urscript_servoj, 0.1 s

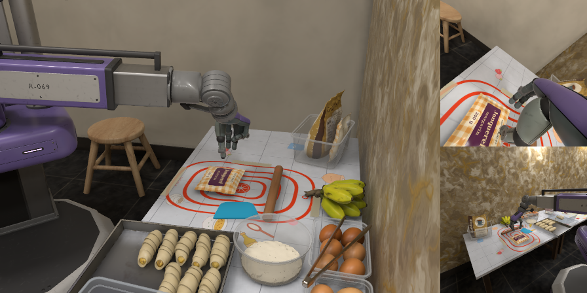R joints -60 86 99 34 -74 -74, 258 573 99, 0 -3 -100, -62 79 -3, 42, tips 16 19 122, 24 76 123, 7 76 123, -9 31 78, -18 32 70. Torso joints 269. Camera 1119 85 589, -79 43 -44, 49 87 -3
servoj([-1.0489, 1.4932, 0.099, 0.5976, -1.2995, -1.2870])
rq_move(139)
set_thumb([0.016, 0.019, 0.122])
set_index([0.024, 0.076, 0.123])
set_middle([0.007, 0.076, 0.123])
set_ring([-0.009, 0.031, 0.078])
set_little([-0.018, 0.032, 0.070])
set_torso([0.269])

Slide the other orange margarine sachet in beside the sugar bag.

servoj([-1.0322, 1.4539, 0.088, 0.6229, -1.3246, -1.4432])
rq_move(138)
set_thumb([0.015, 0.018, 0.122])
